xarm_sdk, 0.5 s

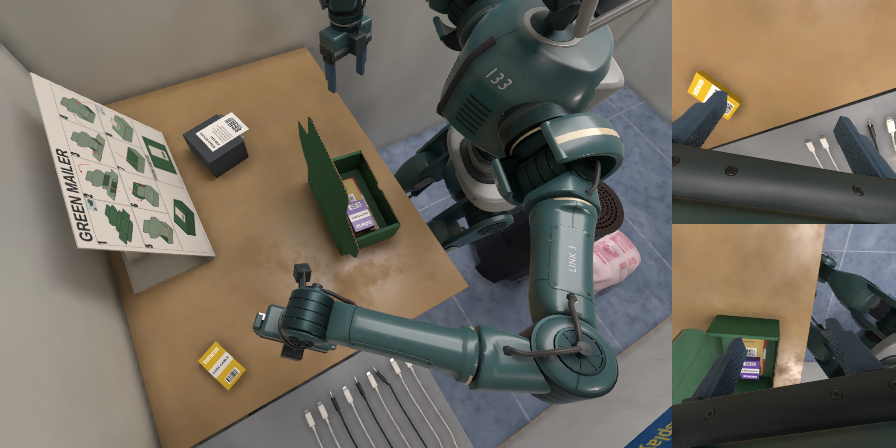R 340 -142 222, -9 12 -99, -82 -57 1, 82. L 517 411 131, 16 3 -99, -93 34 -14, 110. Base. Camera 487 466 766, -12 -39 -91, -99 13 7
right.set_servo_cartesian([339.6, -142.5, 221.9, 179.6, 9.0, -55.1])
right.set_gripper_position(631)
left.set_servo_cartesian([517.3, 411.5, 131.2, -171.8, 4.6, -109.5])
left.set_gripper_position(850)
base.move(0.0, 0.0, 0.0)

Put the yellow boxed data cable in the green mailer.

right.set_servo_cartesian([339.6, -142.5, 221.8, 179.6, 9.0, -55.0])
left.set_servo_cartesian([635.6, 414.9, 121.8, -178.4, 27.3, -132.3])
base.move(-0.2, -0.1, 0.0)
